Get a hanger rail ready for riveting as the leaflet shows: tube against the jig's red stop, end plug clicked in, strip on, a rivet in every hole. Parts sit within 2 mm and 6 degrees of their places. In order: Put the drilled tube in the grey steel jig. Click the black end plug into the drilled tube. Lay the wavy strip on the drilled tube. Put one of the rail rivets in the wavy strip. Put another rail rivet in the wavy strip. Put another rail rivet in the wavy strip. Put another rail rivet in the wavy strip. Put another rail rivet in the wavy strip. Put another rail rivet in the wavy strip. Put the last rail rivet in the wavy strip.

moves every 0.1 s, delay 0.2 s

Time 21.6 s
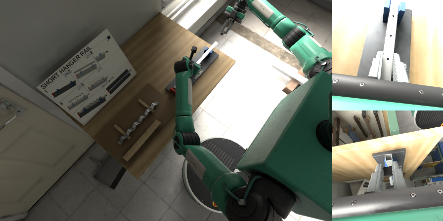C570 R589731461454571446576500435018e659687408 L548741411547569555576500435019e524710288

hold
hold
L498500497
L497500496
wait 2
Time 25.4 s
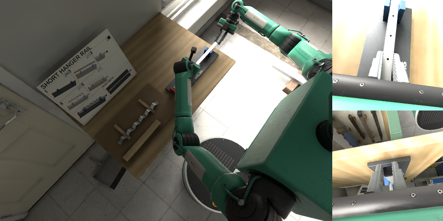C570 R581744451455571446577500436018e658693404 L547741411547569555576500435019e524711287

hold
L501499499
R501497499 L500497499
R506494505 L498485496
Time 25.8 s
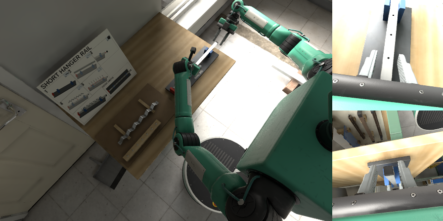C570 R581743451455571446576500436041e658693404 L547741411547569555576500435040e524711287

R511490511 L496472493
R512479513e496492507 L493459490
R511469512e498490508 L488454486
R509464509 L478462476499500500500
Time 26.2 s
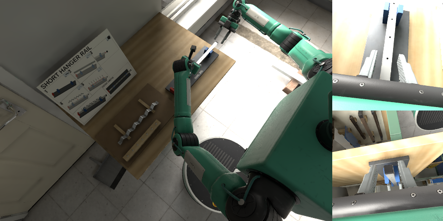C570 R583741454454571446576500436041e658691405 L546736410547569555576500435040e522710286

R507464507 L469475466e478503479
R505470504 L464488461500500500500e479507472
R503478502501498501500 L462496459e479508468
R502489500505492506500 L461500459e479507467
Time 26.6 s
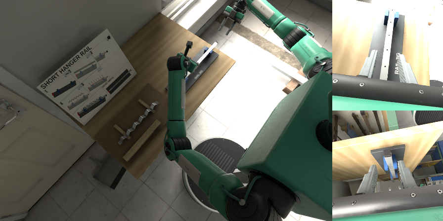C570 R587728459454571446576500436041e660686408 L537720400546570555576500435040e513710280

R501496499510484513500 L461500458499500500500e479505467
R501498499516475519500 L462500458e481503467
R501499498520469524500 L462499459e482501467
R500499498522465527500e498497502 L462500459e483499467
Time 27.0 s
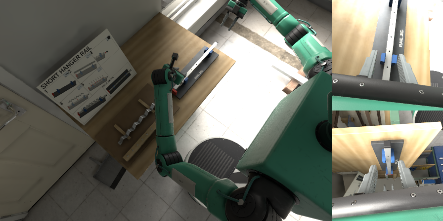C570 R588722460454571446583513446041e660685409 L520719382546570555576500435040e504714265

R500499498524463529500 L462500459499501501500e484498468
R500498499525462530500 L461500458e484497468
R500499499524462530500e498499502 L461499458e485496468
R500499498524462529500 L461500459e487495468
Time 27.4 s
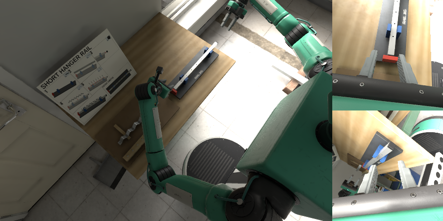C570 R588722460455571446583556503041e661684409 L504719365546571554576500435040e497714250

R501498499525463529500 L462500459e488493469
R500498498525462530500 L462499458499500500500e488492470
R500499498524462529500 L462499459e489492472
R500499499524462530500 L461500459e490491472
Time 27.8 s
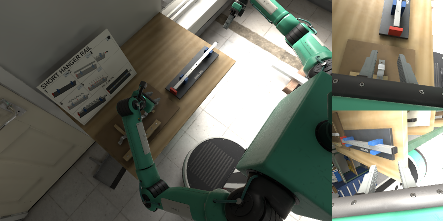C570 R588722460455571446533570563041e661684409 L486719347546571554576500435040e491712234

R500499499524462530500 L462502459499500501500e491490473
R501498498523464528500 L466512463e495493477
R501498498521467525500 L472523469e500498482
R500499499517474521500 L483528481
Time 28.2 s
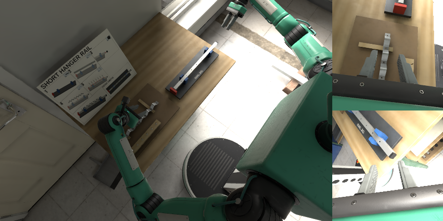C570 R588722460455571446463541584041e660685409 L470720330545572553576500435040e486708221

R500499499512481515500e501494503 L493526492
R501500499507489508500 L499516497
hold
R500498498
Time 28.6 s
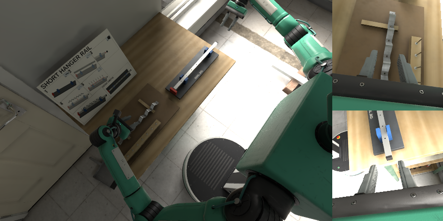C570 R588722460455570445425503567041e660684409 L461730321545572553576500435040e488709216

hold
hold
hold
L504508501
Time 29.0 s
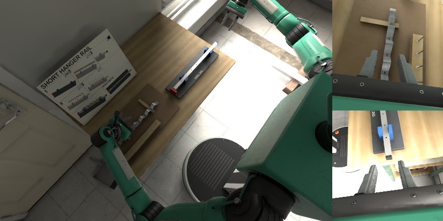C570 R588722460455571446423500564041e661683409 L462732321545572553576500435040e488709215

L507517503500499500500
L507520503
L505518502
L503517501
